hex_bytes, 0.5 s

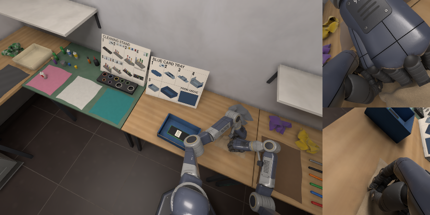R 521 980 256, -1 100 0, -92 -1 40, 0, tips 16 44 122, 21 57 125, 4 57 125, -12 53 122, -27 55 109. L 557 979 338, 0 100 0, -92 0 40, 0, tips 16 -46 121, 22 -58 126, 5 -51 123, -12 -52 122, -28 -54 109. Base. Camera 1004, 4 86 50, 100 -5 0

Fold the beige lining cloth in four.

80980B5EE800800800FF98038117F97FA7E97FC8008008008007E98017F47E780080E7FD5F3800800800FFF8008008007FC80C80580080080080080C8007FF80F800800800800
